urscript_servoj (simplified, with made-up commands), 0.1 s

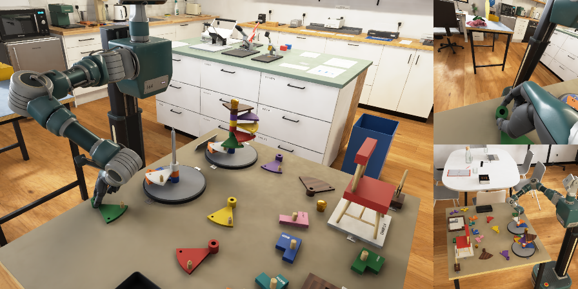R joints 101 75 -128 92 -70 103 61, 306 -442 24, -26 -33 -91, -78 62 0, 10, tips 15 27 124, 21 62 125, 6 43 72, -10 40 64, -21 39 57. Torso joints 684. Base. Camera 1015 -834 623, -50 72 -48, 81 59 4
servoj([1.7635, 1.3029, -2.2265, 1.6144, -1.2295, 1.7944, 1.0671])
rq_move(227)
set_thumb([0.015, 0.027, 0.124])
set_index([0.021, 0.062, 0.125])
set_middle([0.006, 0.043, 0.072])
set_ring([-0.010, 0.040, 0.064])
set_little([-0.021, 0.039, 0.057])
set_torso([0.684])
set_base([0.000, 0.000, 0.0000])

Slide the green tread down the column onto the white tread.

rq_move(255)
set_thumb([0.020, 0.063, 0.108])
set_index([0.023, 0.027, 0.106])
set_middle([0.006, 0.043, 0.069])
set_ring([-0.010, 0.040, 0.061])
set_little([-0.020, 0.040, 0.054])
